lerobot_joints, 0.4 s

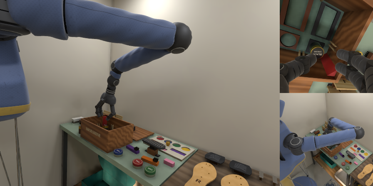R joints 93 36 -108 119 -56 -6 66, 635 -30 131, 4 31 -95, -24 93 29, 39, tips 0 -32 177, 15 30 178, -15 30 178. Torso joints 777. Base. Camera -38 -796 421, 81 57 -11, 58 -81 7
{"j1.pos": 92.7, "j2.pos": 36.4, "j3.pos": -108.3, "j4.pos": 119.5, "j5.pos": -56.2, "j6.pos": -5.8, "j7.pos": 66.4, "grip.pos": 26, "thumb_x.pos": 0.0, "thumb_y.pos": -31.7, "thumb_z.pos": 176.5, "index_x.pos": 15.2, "index_y.pos": 29.9, "index_z.pos": 177.7, "middle_x.pos": -15.2, "middle_y.pos": 30.0, "middle_z.pos": 177.8, "t1.pos": 776.9, "forward.pos": 0.0, "left.pos": 0.0, "turn_left.pos": 0.0}

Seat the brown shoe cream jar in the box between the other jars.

{"j1.pos": 99.1, "j2.pos": 23.5, "j3.pos": -108.9, "j4.pos": 122.2, "j5.pos": -63.9, "j6.pos": -3.1, "j7.pos": 58.2, "grip.pos": 29, "thumb_x.pos": 0.0, "thumb_y.pos": -34.6, "thumb_z.pos": 176.5, "index_x.pos": 15.2, "index_y.pos": 33.0, "index_z.pos": 177.7, "middle_x.pos": -15.2, "middle_y.pos": 32.7, "middle_z.pos": 177.8, "t1.pos": 777.5, "forward.pos": 0.0, "left.pos": 0.0, "turn_left.pos": 0.0}
